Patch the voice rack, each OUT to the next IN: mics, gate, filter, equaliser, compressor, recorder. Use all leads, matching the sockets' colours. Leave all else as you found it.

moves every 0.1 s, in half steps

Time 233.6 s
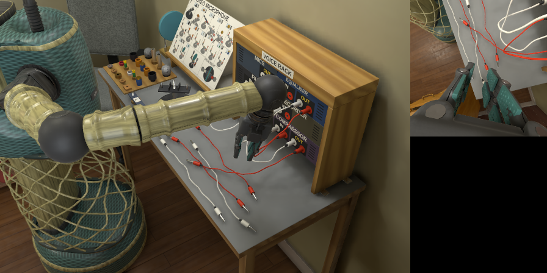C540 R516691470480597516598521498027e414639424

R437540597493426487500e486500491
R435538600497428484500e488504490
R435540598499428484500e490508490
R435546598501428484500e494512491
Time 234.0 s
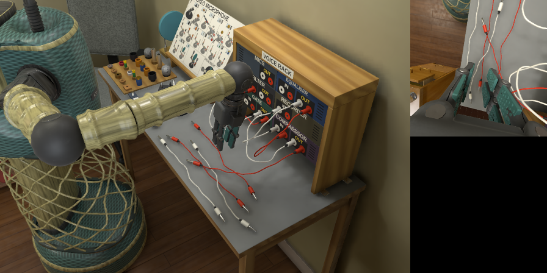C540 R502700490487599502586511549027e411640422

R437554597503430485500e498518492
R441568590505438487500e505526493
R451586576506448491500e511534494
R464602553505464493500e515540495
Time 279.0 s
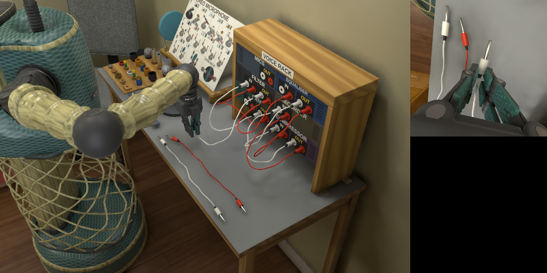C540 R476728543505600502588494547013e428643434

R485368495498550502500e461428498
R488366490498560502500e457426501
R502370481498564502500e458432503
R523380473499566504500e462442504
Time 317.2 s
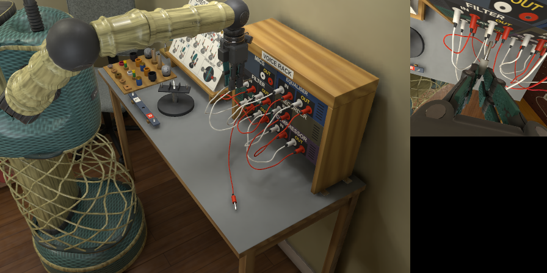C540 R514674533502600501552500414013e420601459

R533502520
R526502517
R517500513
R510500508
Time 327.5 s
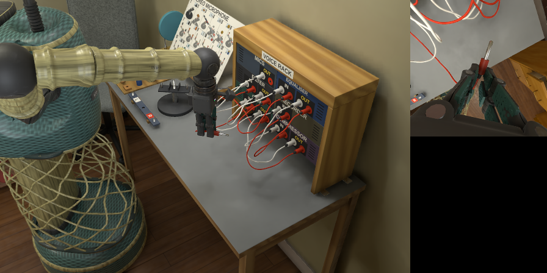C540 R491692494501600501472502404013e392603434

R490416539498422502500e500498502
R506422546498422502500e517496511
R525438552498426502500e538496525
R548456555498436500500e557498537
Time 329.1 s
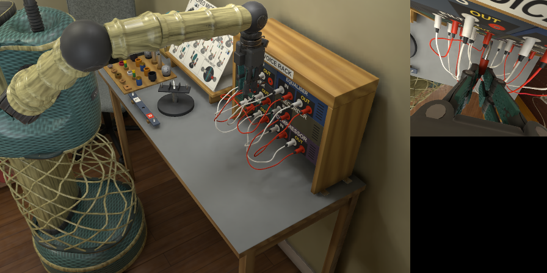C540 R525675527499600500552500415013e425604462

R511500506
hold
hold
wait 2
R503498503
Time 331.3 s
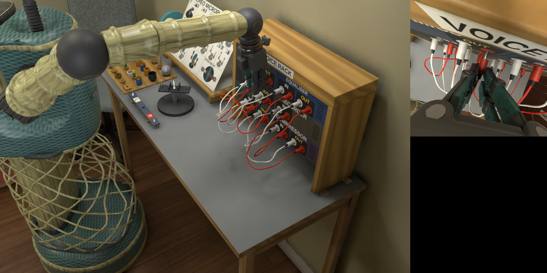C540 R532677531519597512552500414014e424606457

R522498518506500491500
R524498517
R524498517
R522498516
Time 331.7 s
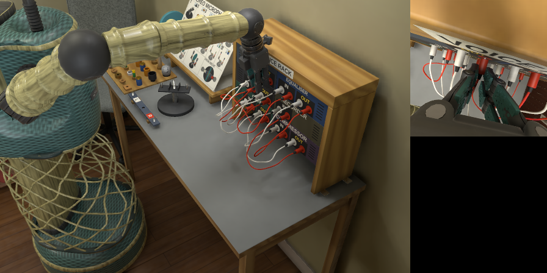C540 R535677533522597514552500414013e425607458

R517498515
hold
R510498508
R503498505
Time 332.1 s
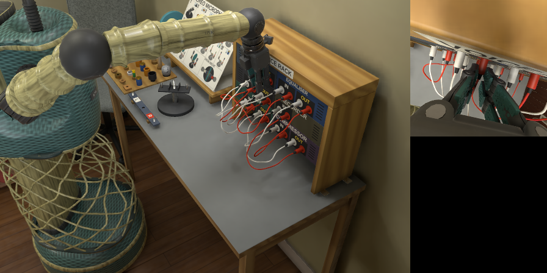C540 R535677533521597513552500414013e425607458

R503498505
R503498505
R503498505
hold
R500500502500500500500
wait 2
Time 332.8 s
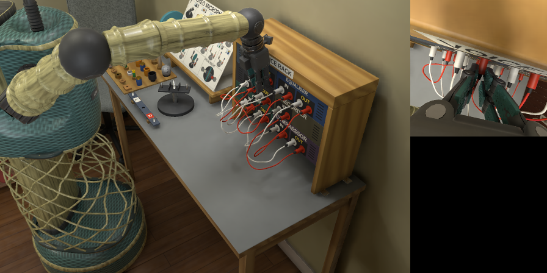C540 R535677533522597513551500414013e425606457

hold
R501500504502500498510
R503498503502498498508
R500492500
R493484495
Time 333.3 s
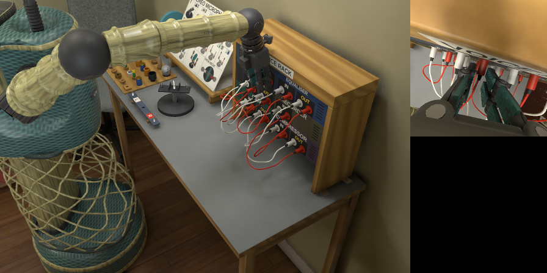C540 R535677533523596514552500415021e424606457

R479468490
R463456481
R437460464e441486455
R415472446e423492435
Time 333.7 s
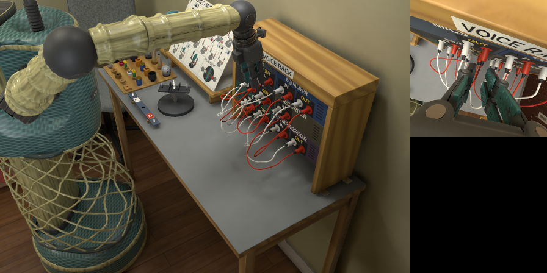C540 R527669529523596514552500415021e416603451

R403482439498500502500e416496432
R399488438497500507503e417500436
R399490440494500509500e421504443
R401490437492500512540e424504451
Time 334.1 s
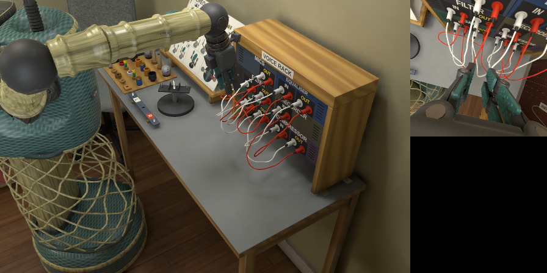C540 R509666517521597513552500415024e398603437

R403490437493500514540e429506454
R412490443493500514540e434510459
R434492459494500509540e451510470
R458496474497500505537
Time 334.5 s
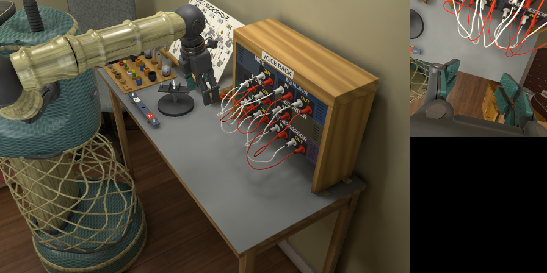C540 R488664503514599508552500415088e383605428

R479498488
hold
hold
hold
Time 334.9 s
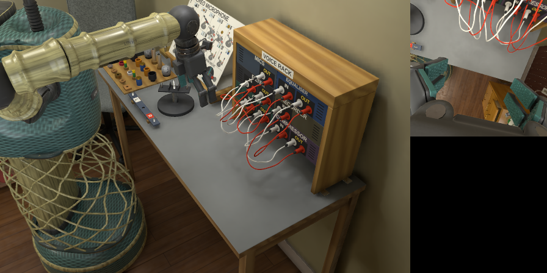C540 R485664501513599508552500415112e381606426

hold
R500500500
hold
R502500502
hold
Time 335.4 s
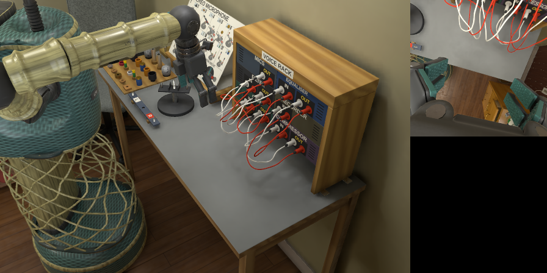C540 R485664501513599508552500415112e381606426

hold
hold
hold
hold
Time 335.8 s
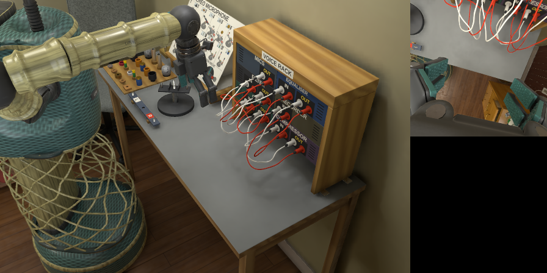C540 R485664501513599508552500415112e381606426

hold
R500500500
hold
hold
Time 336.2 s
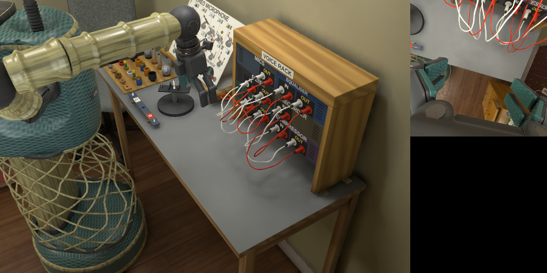C540 R485664501513599508552500415112e381606426

done
